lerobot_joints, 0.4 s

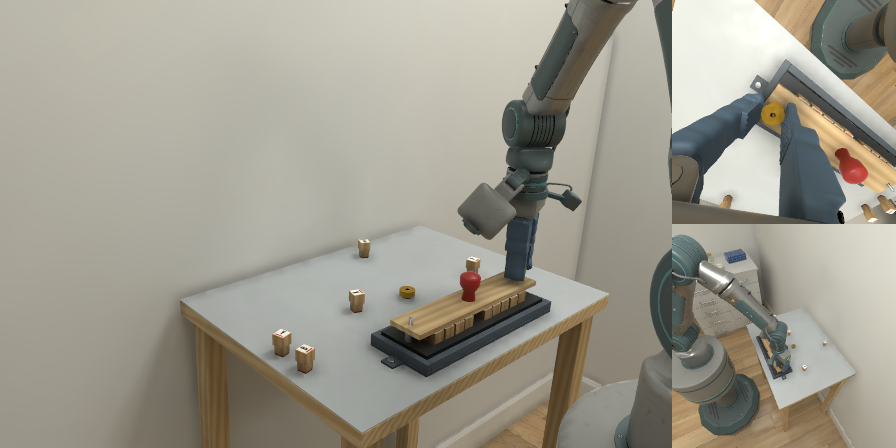R joints 39 24 118 0 38 -52, 390 -290 66, -1 0 -100, -22 97 1, 27. Torso joints 109. Camera -35 643 494, 63 -70 -34, -74 -67 2
{"j1.pos": 38.9, "j2.pos": 24.4, "j3.pos": 118.1, "j4.pos": -0.2, "j5.pos": 37.9, "j6.pos": -51.6, "grip.pos": 29, "t1.pos": 109.4}

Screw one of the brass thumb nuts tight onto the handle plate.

{"j1.pos": 38.5, "j2.pos": 25.3, "j3.pos": 116.6, "j4.pos": 0.2, "j5.pos": 37.9, "j6.pos": 1.4, "grip.pos": 0, "t1.pos": 109.4}
